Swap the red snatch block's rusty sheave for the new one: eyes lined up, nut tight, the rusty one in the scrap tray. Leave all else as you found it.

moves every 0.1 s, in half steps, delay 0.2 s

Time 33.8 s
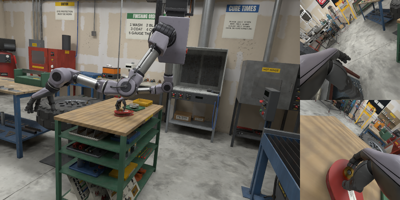C512 R446620674501600499411502546044t515517624i523577626m505576625r487576622l466577610e541554636 L375579486500600500599500485096t515512623i526395624m505394625r484394622l460398603e478540489

R496500498504618500500
R494500499504618500500
R494498499503618498500
R497498499501616497500
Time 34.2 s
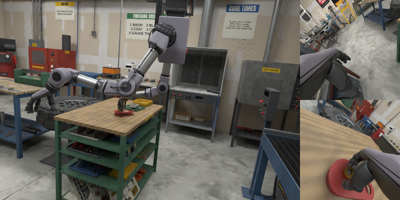C512 R446620674500600499476501597044t515517624i523577626m505576625r487576622l466577610e525554625 L375579486500600500599500485096t515512623i526395624m505394625r484394622l460398603e478540489

R498498501502618499500
R498498501501620497500
R498498501501616497500
R498496501501618497500
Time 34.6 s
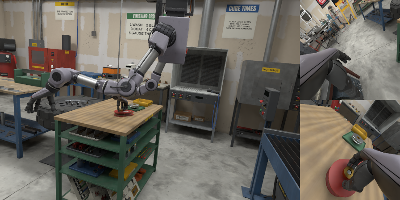C512 R445620674499600499559501581044t515517624i523577626m505576625r487576622l466577610e502548628 L375579486500600500599500485096t515512623i526395624m505394625r484394622l460398603e478540489

R500496500500604496500
R501496502498584497500t500501500i500498499m500499500r500499500l500501500
R500496500499552498500t500505500i499494499m500496500r500495500l500498500
R500498500499522498500m500495500l501495500
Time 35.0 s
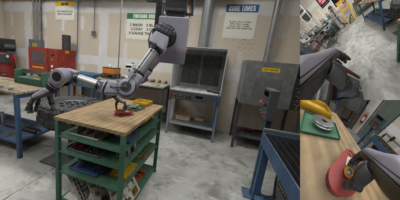C512 R445620674500600500599500514044t515517624i523577626m505576625r487576622l466577610e483535638 L375579486500600500599500485096t515512623i526395624m505394625r484394622l460398603e478540489

Rt500505500i500496500m500495500r500494500l502492500
Rt500504500i500501500m500495500r500496500l501497500
R500500500500480500500t500501500i500499500m500499500r500496500l501497500
R500500500500450500500t501515496i499492498m500497498r500497500l501496500
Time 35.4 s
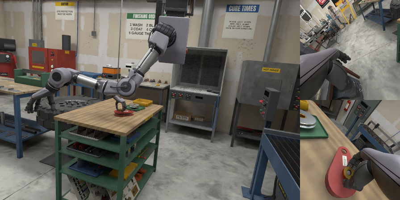C512 R445620674500600500600500497034t515522624i523572625m505571625r487570622l467571610e481533640 L375579486500600500599500485096t515512623i526395624m505394625r484394622l460398603e478540489

R500500500500420500500t503529490i499484496m500493497
R500500500500396500500t503535486i498481495m500490497
R502500499500386500500m500490497
R502500499501384502500i498480494m500488496r500498500l500498499
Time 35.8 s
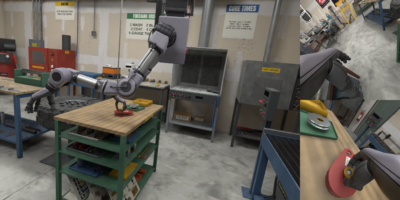C512 R445620674500600499591500541030t515526624i523571625m505570625r487567622l468568610e493543632 L375579486500600500599500485096t515512623i526395624m505394625r484394622l460398603e478540489

R503500501501382502500t504531488
R503500501501382502500t504527490i499482495m500489496
R503500501499382503500t504524492i499485496m500491497
R501500502499382503500t503519494i499487497m500493498
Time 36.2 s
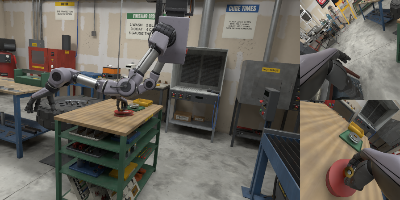C512 R445620673501600499528500596029t514527624i523571625m505571625r488565622l468565609e516552625 L375579486500600500599500485096t515512623i526395624m505394625r484394622l460398603e478540489

R501500502499382503500t502516496i499489498
R500500500498384501500t502515496i499490498
R500500500498384501500
R500500500499390503500t502517496i499489498
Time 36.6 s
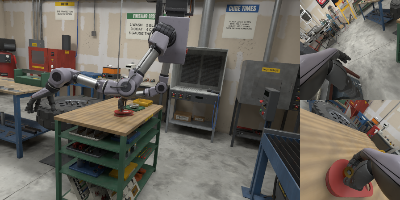C512 R446620674501600500445501583030t515526624i523571625m505570625r488565622l468565609e537554630 L375579486500600500599500485096t515512623i526395624m505394625r484394622l460398603e478540489

R500500500498394504500t502522494i499487497m500492498
R498500501497394502500t502523493i499486497
R498500501497394499500i499487497
R499500498497390499500t503522493
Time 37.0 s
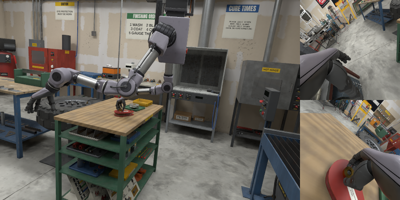C512 R446620674501600501401501516030t515526624i523571625m505570625r488565622l468565609e543551647 L375579486500600500599500485096t515512623i526395624m505394625r484394622l460398603e478540489

R499500498496386500500t503521494i499488497m500493498
R497500499496386500500
R497500499497384499500t502520494i499489497
R499500498497384499500t502519494
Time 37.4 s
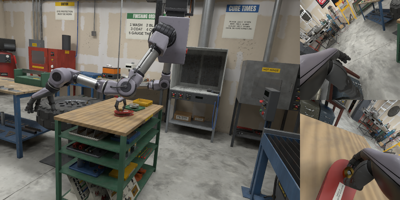C512 R446620674500600501421501438030t515526624i523571625m505570625r488565622l468565609e531546662 L375579486500600500599500485096t515512623i526395624m505394625r484394622l460398603e478540489

R499500498496382498500i499489498
R498500497498384497500t502520494
R498498497498388497500t502522493i499487497
R500498496499406498500
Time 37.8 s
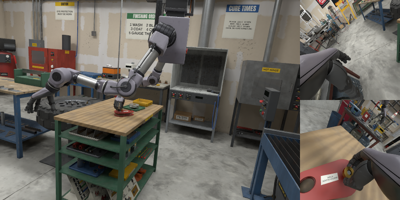C512 R446620675499600500497500400030t515526624i523571625m505570625r488565622l468565609e502540660 L375579486500600500599500485096t515512623i526395624m505394625r484394622l460398603e478540489

R500498496501430497500t501514496i499491498m500495499
R500498496501462497500t500503500i500498500m500499500
Rt501500500i500501500m500501500
R501500497t499500500i500501500r500501500l500501500
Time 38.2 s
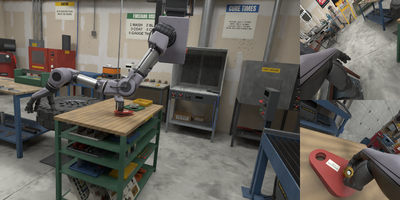C512 R445620674500600500555500417030t516525624i523571625m505570625r488565622l468565609e484531654 L375579486500600500599500485096t515512623i526395624m505394625r484394622l460398603e478540489

Rt500500499i500501500m500501500r500502500l500502500
Ri500502500m500502500
Rt500498500i500504500m500504500r500504500l499504500
Rt499495500i500505500m500505500r499508500l498508500
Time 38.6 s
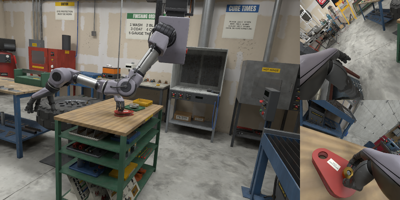C512 R445620674500600500557499418034t516522624i523572625m505571625r488566622l468567609e483530654 L375579486500600500599500485096t515512623i526395624m505394625r484394622l460398603e478540489

Rt499494500i500503500r499510500l498509500
R500500500500512500500t499496500i500501500
R501500502500540500500t500499500r500503500
R504502502502572499500
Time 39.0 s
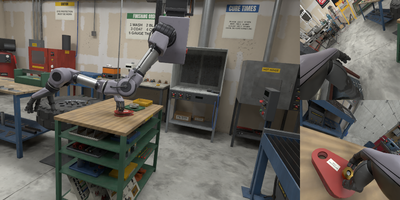C512 R445620674500600500556499417044t515517624i523577625m505576625r487575622l466575609e484531654 L375579486500600500599500485096t515512623i526395624m505394625r484394622l460398603e478540489

R504502502500598500500
R503500501499612503500
R503500501499618503500
R503500498498616501500
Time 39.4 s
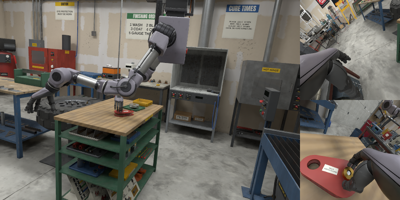C512 R445620674501600501501501400045t515517624i523577625m505576625r487577622l466577609e507541661 L374579486500600500599500485096t515512623i526395624m505394625r484394622l460398603e478540489

R501500497498616501500
R501500497499616503500
R501500497500616504500
R501500497500612504500
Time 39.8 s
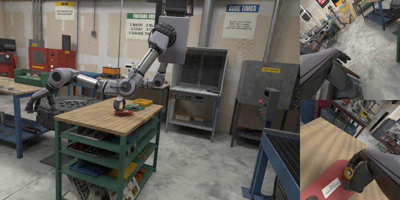C512 R446620674502600500424502435045t515517624i523577625m505576625r487577622l466577609e534547660 L375579486500600500599500485096t515512623i526395624m505394625r484394622l460398603e478540489

R499498498501610502500
R499498498503608501500
R499500498504606502500
R498502497503608501500
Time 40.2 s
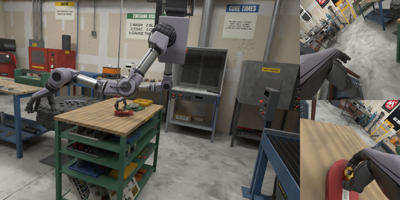C512 R446620674502600499401502512045t515517624i523577625m505576625r487577622l466577609e543552644 L375579486500600500599500485096t515512623i526395624m505394625r484394622l460398603e478540489

R498500497503610501500
R496500498504614500500
R497500499504616500500
R496498500503618498500
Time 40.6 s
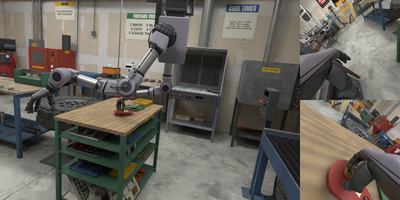C512 R446620674500600498440502580045t515517624i523577625m505576625r487577622l466577609e535554628 L375579486500600500599500485096t515512623i526395624m505394625r484394622l460398603e478540489

R498498501503616498500
R497500499502620499500
R497500499501618497500
R498498501501618497500
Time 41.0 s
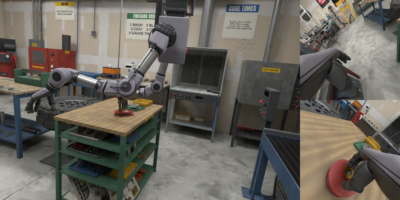C512 R446620674499600499523501597045t515517624i523577625m505576625r487577622l466577609e513551626 L375579486500600500599500485096t515512623i526395624m505394625r484394622l460398603e478540489

R498496501501618497500
R501498502500614496500
R501496502500600496500
R501494502499580498500t500501501i500499500m500498500r500498500l501497500
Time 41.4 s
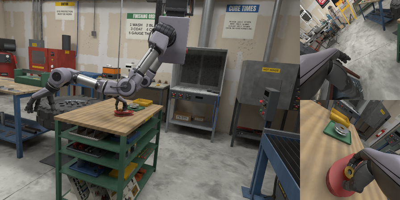C512 R445620674499600500589501545045t515517624i523577625m505576625r487577622l466577609e490541634 L375579486500600500599500485096t515512623i526395624m505394625r484394622l460398603e478540489

R502498499499546498500t500505501i500495500m500495500r500495500l501494500
Rt500505500m500495500r500495500
R500500500499504498500t500505500i500495500m500495500r500494500l501495500
R500500500498498501500t500505500i500495500m500496500
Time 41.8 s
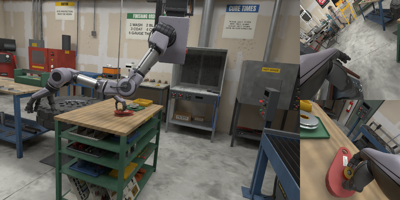C512 R445620674500600501600500498039t515520625i523574625m505573625r487573622l467572609e481533640 L375579486500600500599500485096t515512623i526395624m505394625r484394622l460398603e478540489

R500500500498474501500t500507498i500496499m500499499r500496500l501497500
R500500500500442500500t501520494i499490497m500496498
R499500498500414500500t503532488i499483495m500492497
R500500500500394500500t503533488i499482495m500491497
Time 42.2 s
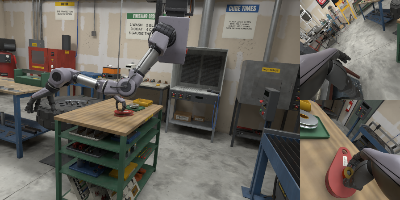C512 R445620674500600500599500511032t515524624i523571625m505570625r487568622l467568609e485537637 L375579486500600500599500485096t515512623i526395624m505394625r484394622l460398603e478540489

R502500499500384500500t503532488i498481495m500490497
R502500499501384502500t504533487i498479494m500488496r500498500l500498500
R503500501501382502500t504530489i498480495m500488497
R503500501501384502500t504526491i499482496m500489497
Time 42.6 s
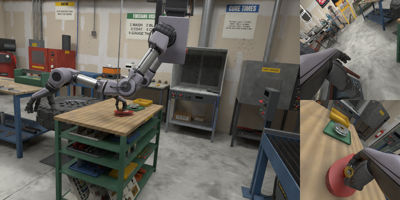C512 R445620673501600499562501578029t514527624i523572625m505571625r487567622l468568609e506549627 L375579486500600500599500485096t515512623i526395624m505394625r484394622l460398603e478540489

R501500502501384502500t504523493i499486497m500491498
R501500502499382503500t503518495i499488497m500494498
R501500502499382503500t502513497i499491498m500495499
R500500500499382503500t502510498i499493499m500496499
